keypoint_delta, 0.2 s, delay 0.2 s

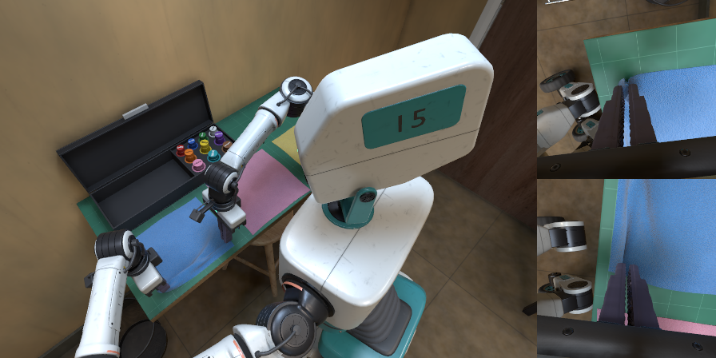R -137 837 440, -7 100 -6, -66 0 75, 4. L -295 836 299, 7 100 6, -66 0 75, 7. Base. Camera 1646, -1 79 61, 100 2 0

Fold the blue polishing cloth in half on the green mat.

R485477515498500504504500497 L487478516502500495496500502 B500500500
